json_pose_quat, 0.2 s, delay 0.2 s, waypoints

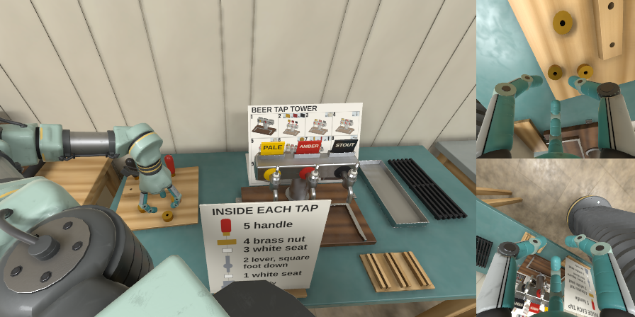R 396 -258 370, 0 0 -100, -79 62 0, 35, tips 0 -25 147, 22 13 147, -22 13 146. L 226 533 93, 0 0 -100, 48 88 0, 47, tips 0 32 146, 28 -16 147, -27 -16 146. Base. Head 45 42. Camera 82 61 669, 53 52 -67, 71 -71 0
{"right": {"position": [0.396, -0.258, 0.370], "rotation": [0.002, -0.439, 0.899, -0.001], "gripper": 0.035, "thumb": [0.000, -0.025, 0.147], "index": [0.022, 0.013, 0.147], "middle": [-0.022, 0.013, 0.146]}, "left": {"position": [0.226, 0.533, 0.093], "rotation": [0.001, -0.246, -0.969, 0.000], "gripper": 0.047, "thumb": [0.000, 0.032, 0.146], "index": [0.028, -0.016, 0.147], "middle": [-0.027, -0.016, 0.146]}, "base": [0.000, 0.000, 0.000], "head": [0.784, 0.732]}

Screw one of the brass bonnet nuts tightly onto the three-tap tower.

{"right": {"thumb": [0.000, -0.026, 0.147], "middle": [-0.023, 0.013, 0.147]}, "left": {"position": [0.223, 0.533, 0.074], "rotation": [0.001, -0.239, -0.971, -0.002]}}
